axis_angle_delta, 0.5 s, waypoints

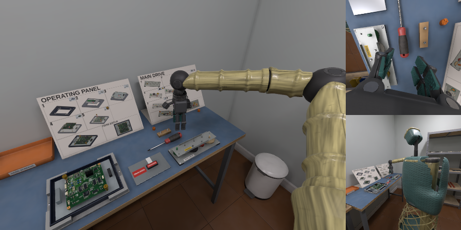R 712 -269 108, -1 0 -100, 98 -19 -1, 56. Base. Head -20 35. Camera 133 -30 605, 77 -27 -58, -33 -94 0

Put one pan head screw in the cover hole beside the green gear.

position: 5.3 2.9 -0.5; rotation: 0.00 0.00 -1.00 15.5
base: 0.0 0.0 0.0
